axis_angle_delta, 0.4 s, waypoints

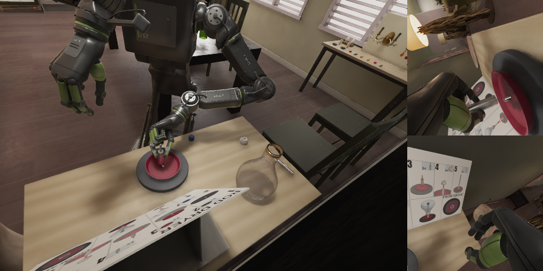R 561 13 1091, -1 -1 -100, 96 -27 0, 19, tips 15 30 124, 24 64 125, 6 64 125, -10 40 66, -21 39 59. L 481 136 855, 87 25 -43, -28 96 -1, 6, tips 17 -32 124, 16 -60 125, 7 -45 62, -10 -43 56, -22 -42 51. Base. Camera 869 276 1379, -70 -1 -71, -15 98 13

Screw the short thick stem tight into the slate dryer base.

right position: 0.0 0.0 0.0; gripper: 2.0; thumb: 0.0 0.0 0.0; index: 0.0 0.0 0.0; middle: 0.0 -0.1 0.0; ring: 0.0 0.0 0.0; little: 0.1 0.0 0.0
left position: -0.3 0.5 -0.7; rotation: 0.82 -0.49 0.30 1.7; gripper: 0.0; thumb: 0.3 -2.6 -1.0; index: 0.4 2.6 -1.2; middle: 0.0 0.0 0.0; ring: 0.0 0.0 0.0; little: 0.1 0.1 0.1
base: 0.0 0.0 0.0
